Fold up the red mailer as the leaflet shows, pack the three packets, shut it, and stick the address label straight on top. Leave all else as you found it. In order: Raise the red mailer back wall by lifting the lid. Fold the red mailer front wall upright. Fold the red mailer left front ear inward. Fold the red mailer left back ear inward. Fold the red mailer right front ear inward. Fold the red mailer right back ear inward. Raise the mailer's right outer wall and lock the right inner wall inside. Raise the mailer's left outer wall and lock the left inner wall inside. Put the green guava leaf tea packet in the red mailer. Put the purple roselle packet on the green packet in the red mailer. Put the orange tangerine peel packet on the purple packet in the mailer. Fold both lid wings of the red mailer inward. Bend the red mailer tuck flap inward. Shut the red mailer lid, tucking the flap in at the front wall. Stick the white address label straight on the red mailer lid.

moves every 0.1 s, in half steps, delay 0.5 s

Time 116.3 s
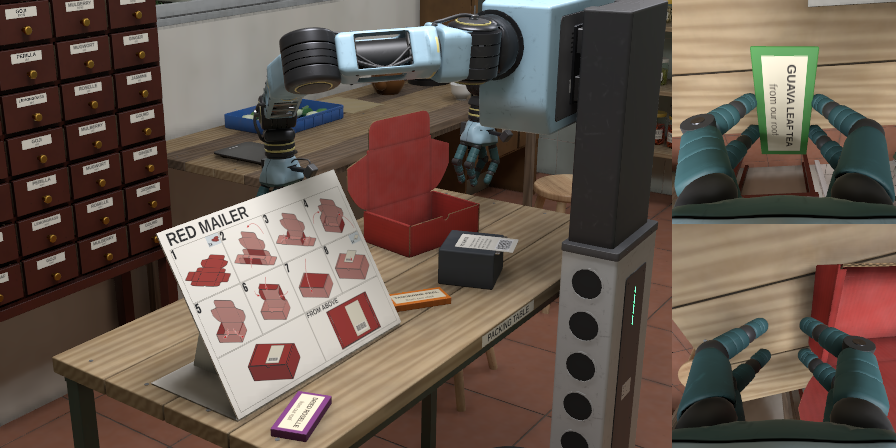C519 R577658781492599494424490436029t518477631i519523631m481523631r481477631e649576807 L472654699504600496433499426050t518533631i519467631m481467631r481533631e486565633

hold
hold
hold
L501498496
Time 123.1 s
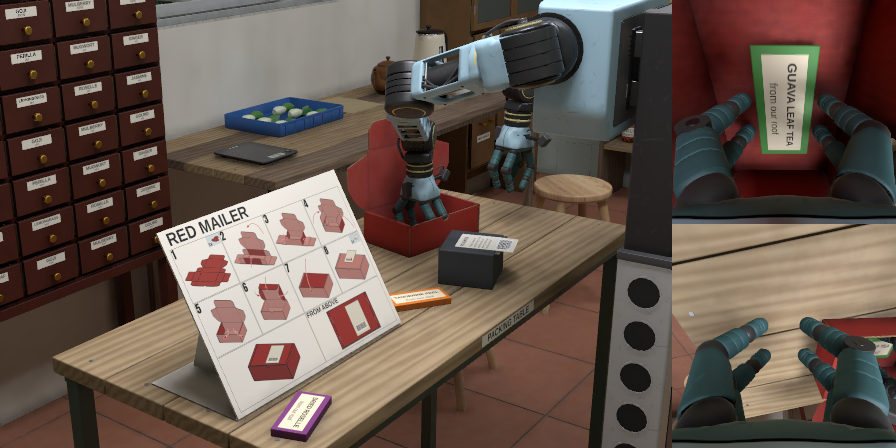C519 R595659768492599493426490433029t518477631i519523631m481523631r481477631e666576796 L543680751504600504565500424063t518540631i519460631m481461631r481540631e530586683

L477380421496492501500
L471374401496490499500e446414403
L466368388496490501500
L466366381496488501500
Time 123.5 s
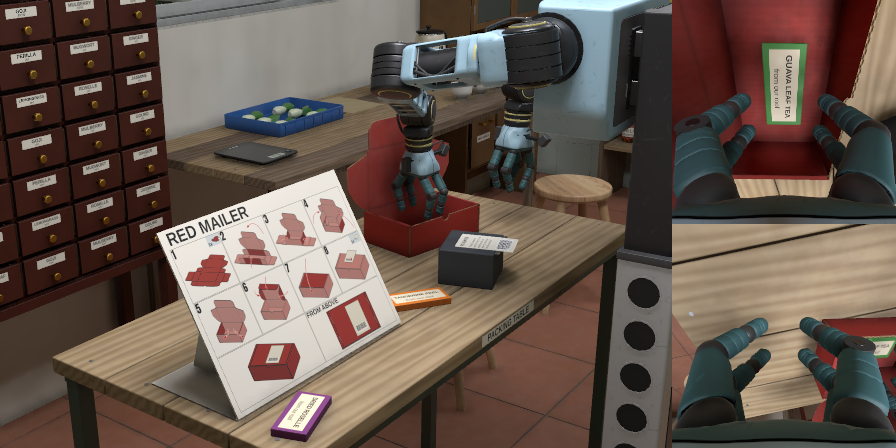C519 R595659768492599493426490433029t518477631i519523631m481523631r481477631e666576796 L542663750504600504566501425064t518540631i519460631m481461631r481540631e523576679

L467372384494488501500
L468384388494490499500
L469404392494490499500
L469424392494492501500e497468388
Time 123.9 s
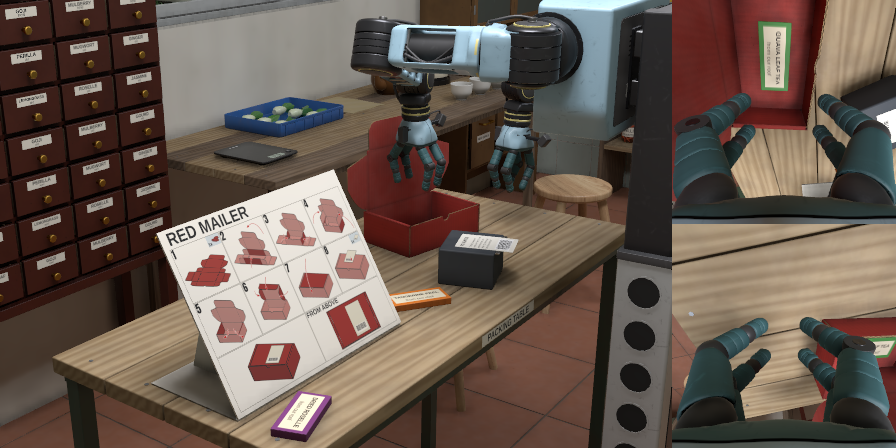C519 R595659768492599493426490433029t518477631i519523631m481523631r481477631e666576796 L539644740503600504569500427064t518540631i519460631m481461631r481540631e515564668

L467446386494490501500e503480382
L464462373496490501500e512492369
L457472355496490501500
L453478339496488501500t500502500i500497500m500497500r500502500
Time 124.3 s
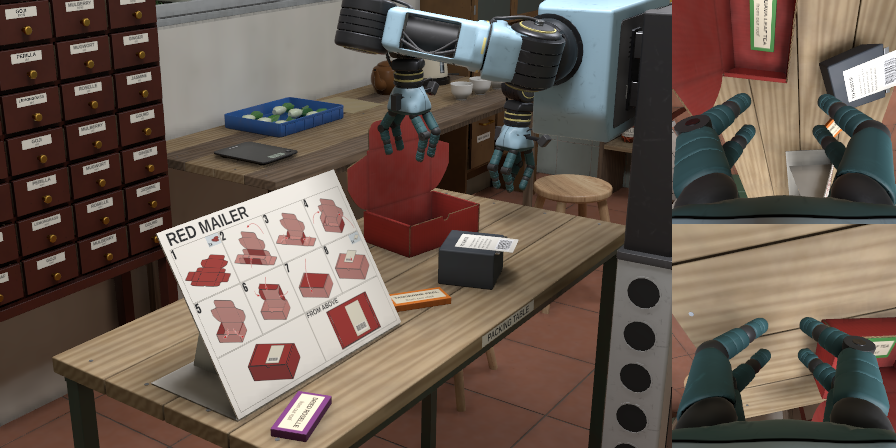C519 R595658768492599493426490433029t518477631i519523631m481523631r481477631e667577796 L532621719503600503573500432064t518540631i519460631m481461631r481540631e508550644

L451482329494488501500
L450484324494488501500
L450488324494488501500
L450492324493488503500
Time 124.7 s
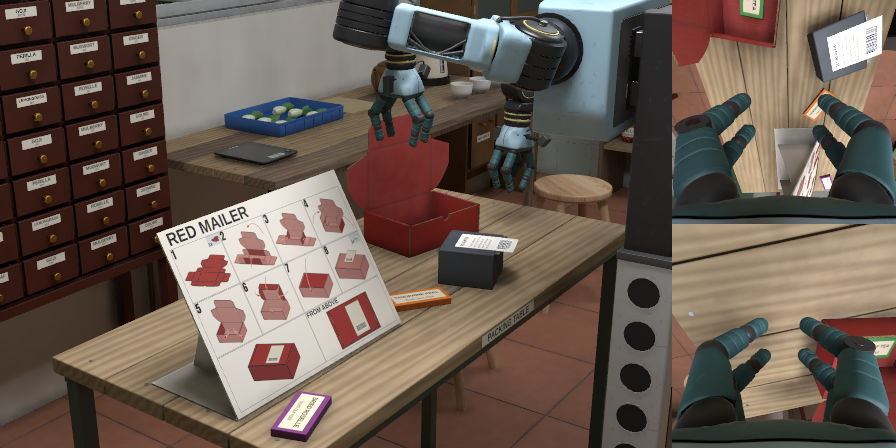C519 R595659768492599493426490433029t518477631i519523631m481523631r481477631e666576796 L527613704502600501577499436064t518540631i519460631m481461631r481540631e509548629

L450502326493486503500
L450512324493486503500e625582404
L450522324493486503500e627580422
L452528327494488501500e623564438
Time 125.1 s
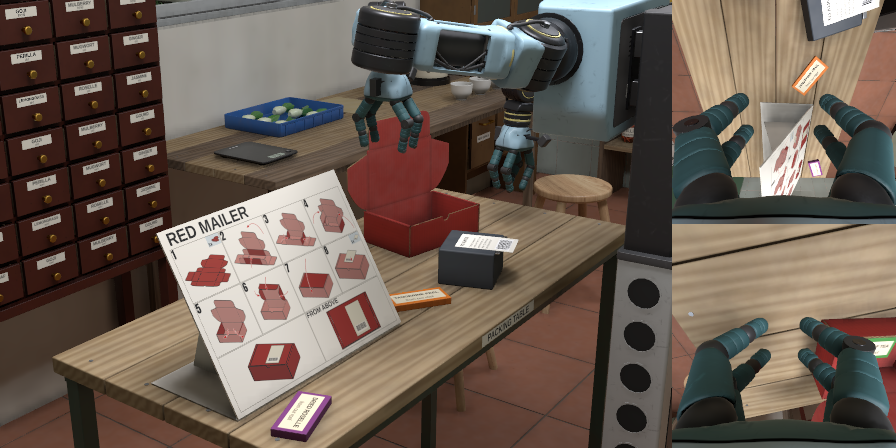C519 R595658768492599493426490433029t518477631i519523631m481523631r481477631e666576796 L519610678502600500580499440068t518542631i519458631m481458631r481541631e516554602

L452532327494488501500e611536456
L452532327493488503500e600510466
L454532333493488503500
L458534345493488505500
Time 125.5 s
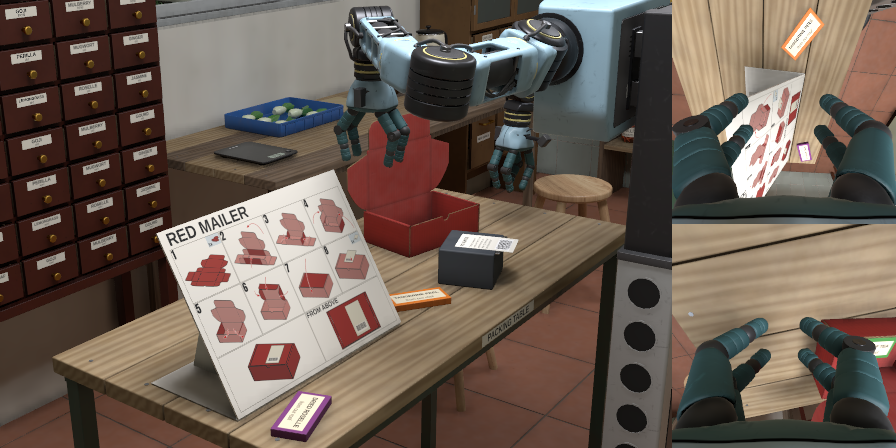C519 R595658768492599493426490433029t518477631i519523631m481523631r481477631e666576796 L510609651501600499584499446068t518542631i519458631m481458631r481542631e535566580

L464542362493490503500
L467554377495490503500e539504492
L470574388495492503500e528508496
L471594393495492503500
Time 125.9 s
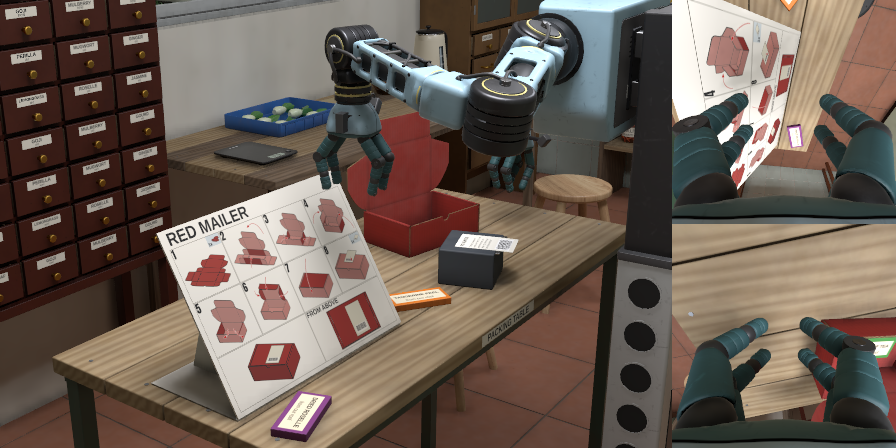C519 R595658768492599493426490433029t518477631i519523631m481523631r481477631e666576796 L501615620500600497588499453068t518542631i519458631m481458631r481542631e557574570

L471614393495492503500
L470626390495492503500
L470634388497492503500e478510505
L469638386497490503500e463514510
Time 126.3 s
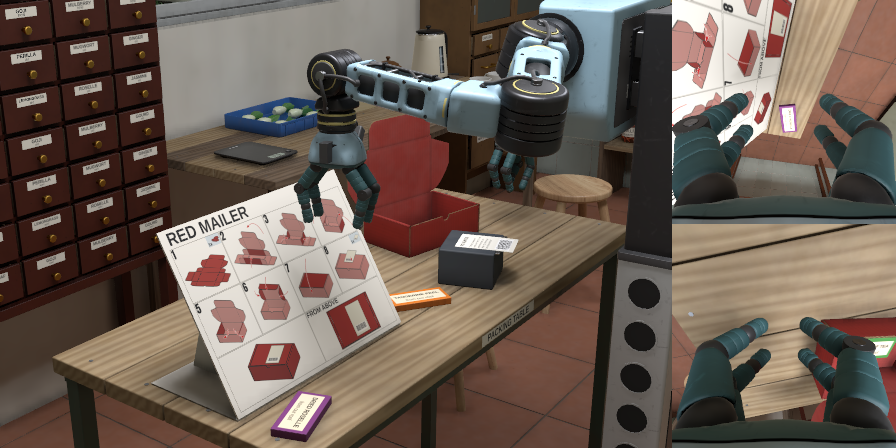C519 R595658768492599493426490433029t518477631i519523631m481523631r481477631e666576796 L495621601500600496590499457068t518542631i519458631m481458631r481542631e563574569

L471640387497490503500e449518515
L472632391495492503500e438514521
L480592417495494505500
L489548450
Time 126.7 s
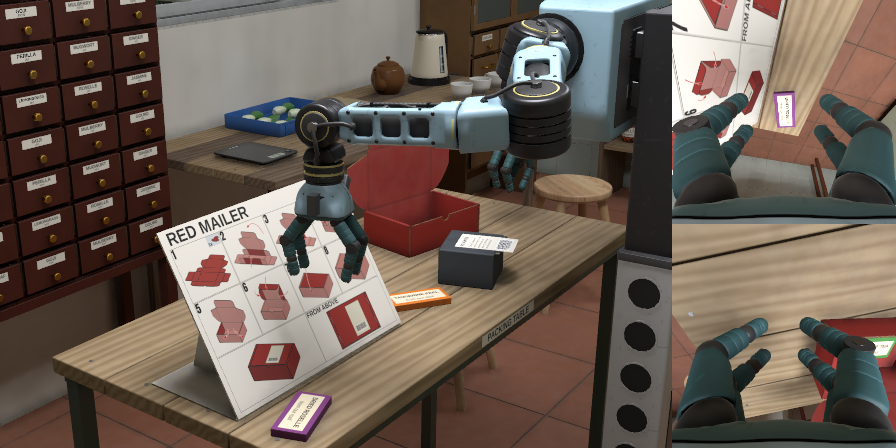C519 R595658768492599493426490433029t518477631i519523631m481523631r481477631e666576796 L490637584499600494592499462068t518542631i519458631m481458631r481542631e564575569

hold
hold
hold
hold
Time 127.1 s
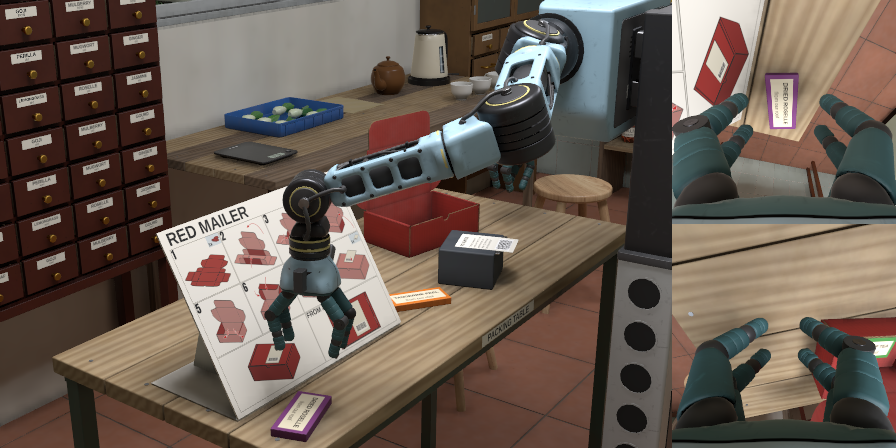C519 R595658768492599493426490433029t518477631i519523631m481523631r481477631e666576796 L484660567499600494594499466068t518542631i519458631m481458631r481542631e556577571

hold
hold
L504500501
hold
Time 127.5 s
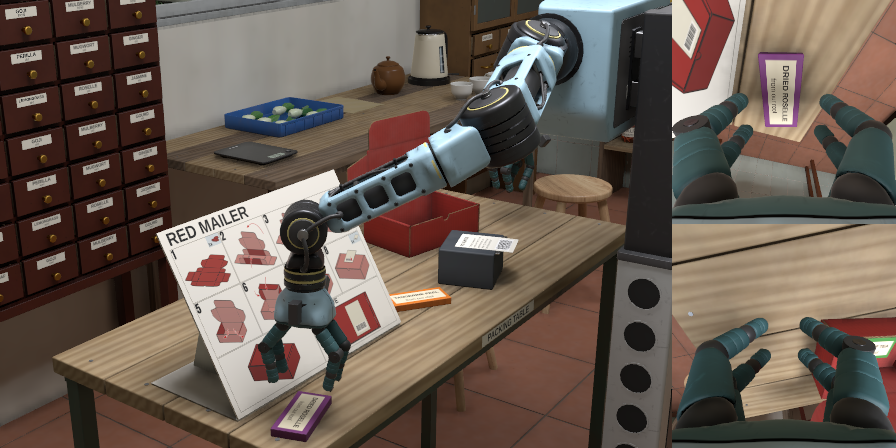C519 R595658768492599493426490433029t518477631i519523631m481523631r481477631e666577796 L482666561497600492595500468068t518542631i519458631m481458631r481542631e552578572

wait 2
L500516508
L499534512
L497548512e460488513
L498550508e429456523
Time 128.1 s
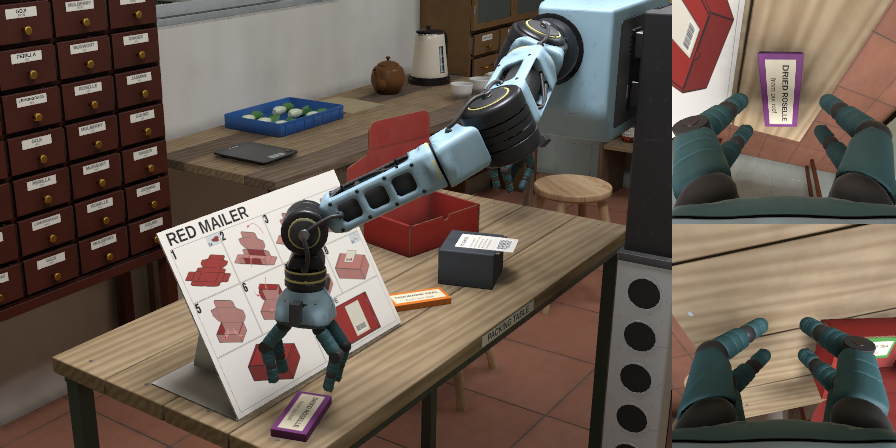C519 R595658768492599493426490433029t518477631i519523631m481523631r481477631e666577796 L483666561497600492595500468068t518542631i519458631m481458631r481542631e553578572

L499554506e411446537
L503556505e408458544
L503544503
hold
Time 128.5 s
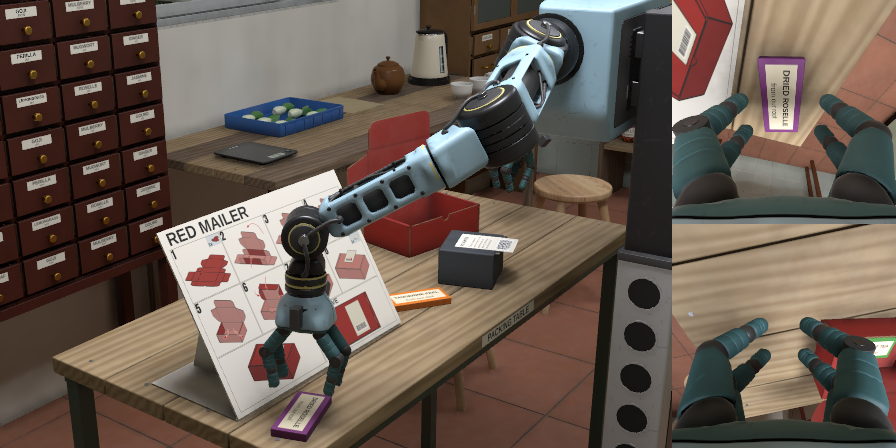C519 R595658768492599493426490433029t518477631i519523631m481523631r481477631e666577796 L482670562497600492595500468068t518542631i519458631m481458631r481542631e551578573

L502508498500500500500
Lt500495500i500505500m500505500r500496500
Lt500488500i500512500m500512500r500489500
Lt500488500i500512500m500512500r500488500
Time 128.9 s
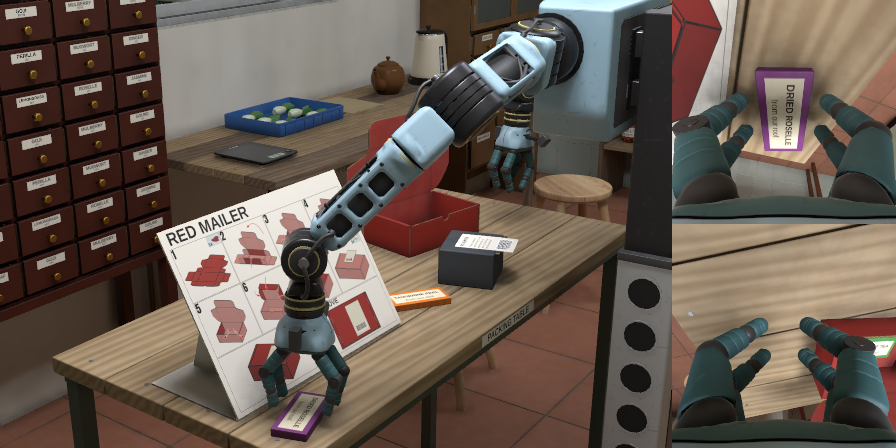C519 R595658768492599493426490433029t518477631i519523631m481523631r481477631e666576796 L482679563498600492595500468068t518542631i519458631m481458631r481542631e536571579

Lt500497500i500505500m500505500r500495500
Lt500496499i500509499m500508499r500493499
Lt500493499i500512498m500512498r500490498
L504496501i500511498m500511498
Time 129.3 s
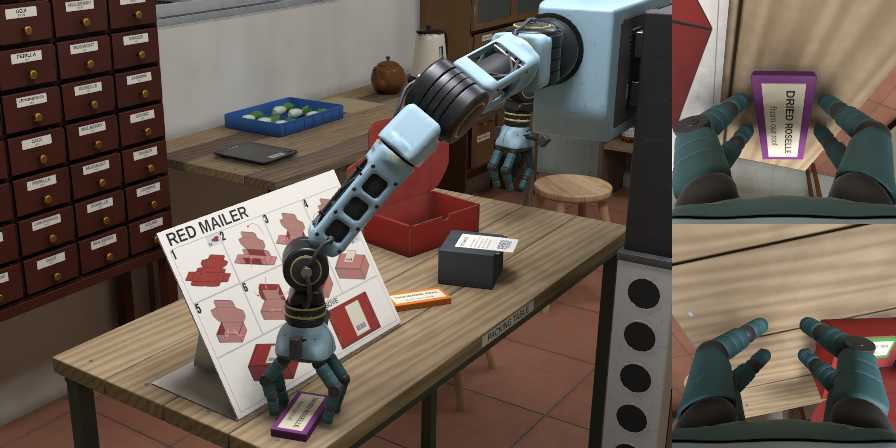C519 R595658768492599493426490433029t518477631i519523631m481523631r481477631e666576796 L482681563498600492595500468063t518539631i519460631m481460631r481540631e535570580

L503478503
L503454503
L502432500e554488463
L502424498e550480468
L500440498e533482481
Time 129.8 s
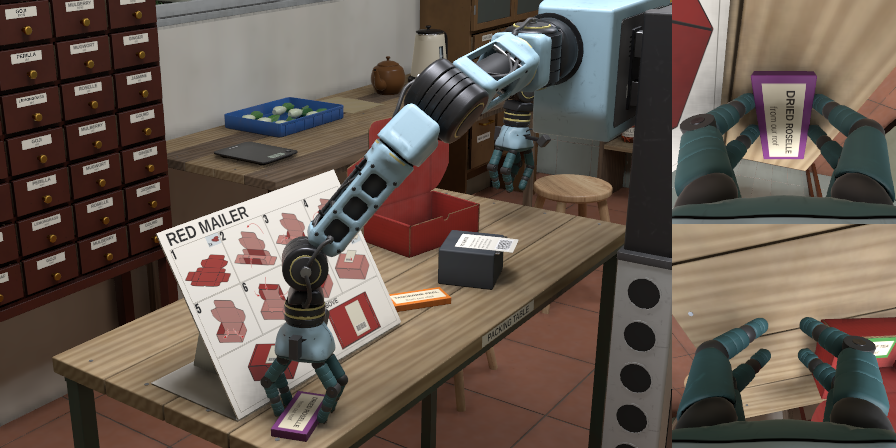C519 R595658768492599493426490433029t518477631i519523631m481523631r481477631e666576796 L482681563498600492595500468050t518533631i519466631m481467631r481533631e535570581

L500464500
L500484500
hold
hold
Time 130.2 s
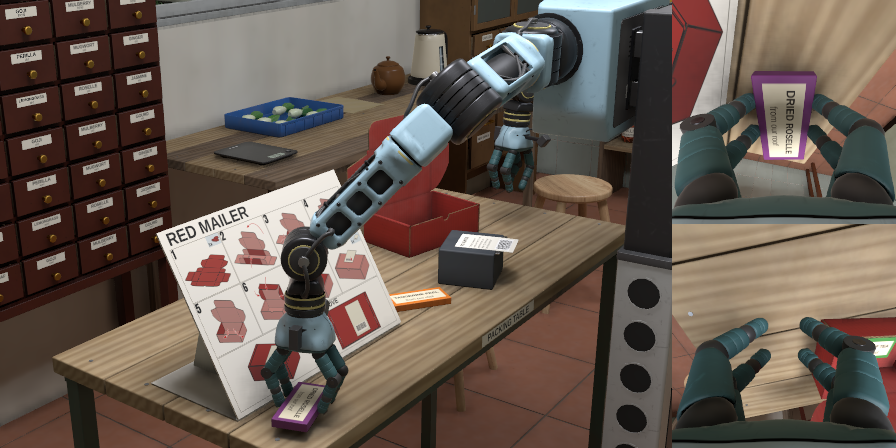C519 R595658768492599493426490433029t518477631i519523631m481523631r481477631e666576796 L482676563498600492595500468050t518533631i519467631m481467631r481533631e540570577

hold
L511460531500502500500
L519422562500506500500
L525388586500508500500
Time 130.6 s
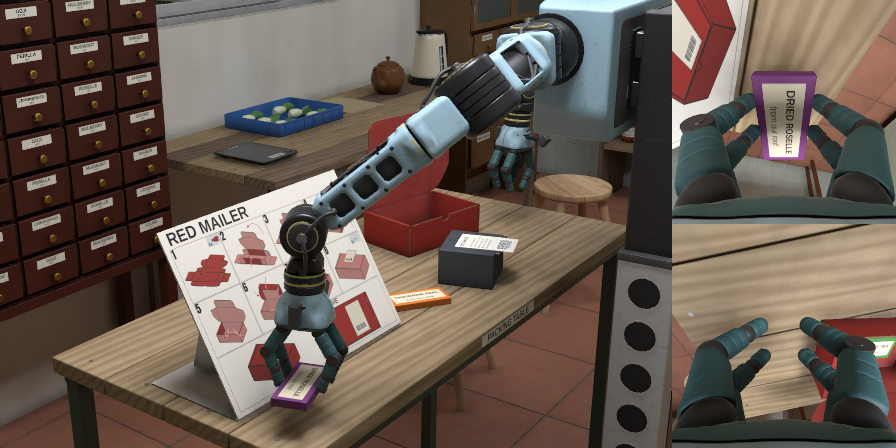C519 R595658768492599493426490433029t518477631i519523631m481523631r481477631e666577796 L482668563498600492595500468050t518533631i519467631m481467631r481533631e544568574

L528374593500510500500
L528372595500510500500e559480483
L528372595500510500500e550488487
L525374596500510500500
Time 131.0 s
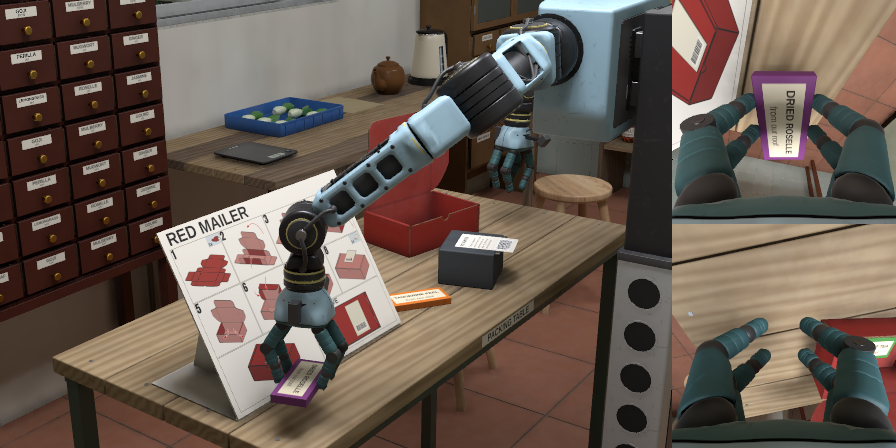C519 R595658768492599493426490433029t518477631i519523631m481523631r481477631e666577796 L482666565498600492595499467050t518533631i519467631m481467631r481533631e545567574

L527376597500508500500
L528384595500508498500
L529394595500508498500
L532410600500510498500
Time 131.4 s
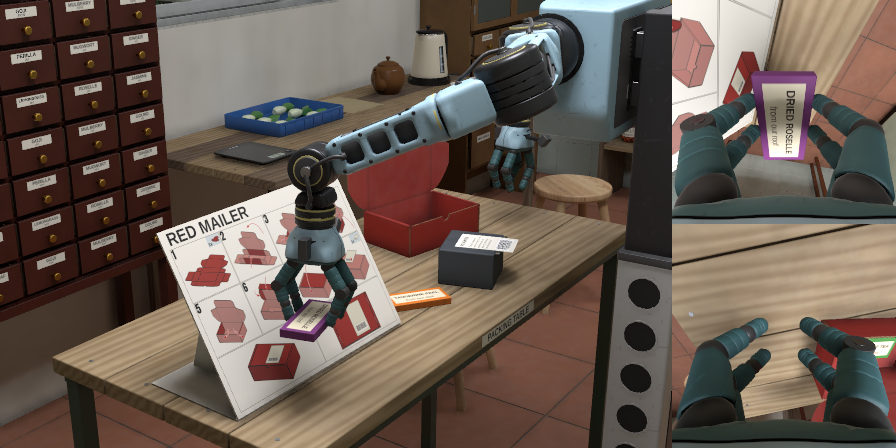C519 R595658768492599493426490433029t518477631i519523631m481523631r481477631e666577796 L487647580497600492593500462050t518533631i519467631m481467631r481533631e556563570

L535426607500510498500e476506505
L540444620500510498500
L544454631502510498500
L548462640502510498500
